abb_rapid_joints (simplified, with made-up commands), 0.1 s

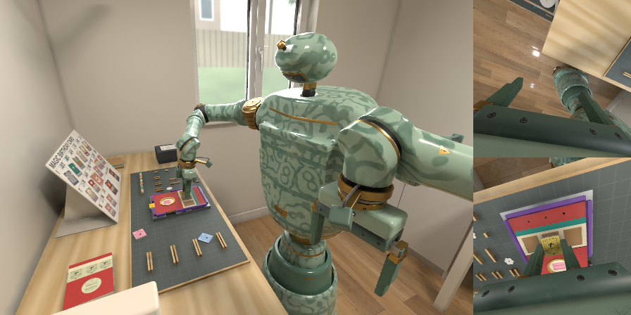R joints 73 77 -84 133 -144 97 -140, 364 -332 59, 9 -7 -99, 19 98 -5, 33. L joints 106 79 -77 135 153 -130 105, 336 319 250, -1 0 -100, -1 -100 0, 110. Torso joints 289. Base. Camera 651 453 555, -52 -76 -39, -83 56 1
T_ROB_R: MoveAbsJ [72.6,76.7,-83.7,132.6,-144.0,96.6,-140.2], v10, fine, tool0;
T_ROB_R: g_MoveTo 33.5;
T_ROB_L: MoveAbsJ [106.4,78.6,-76.8,134.8,152.8,-129.7,104.6], v10, fine, tool0;
T_ROB_L: g_MoveTo 110.0;
Set_torso [289.0];
Set_base [0.0,0.0,0.0];

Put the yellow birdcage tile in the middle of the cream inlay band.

T_ROB_R: MoveAbsJ [71.9,76.7,-84.0,132.2,-144.3,95.7,-139.7], v30, fine, tool0;
T_ROB_R: g_MoveTo 30.8;
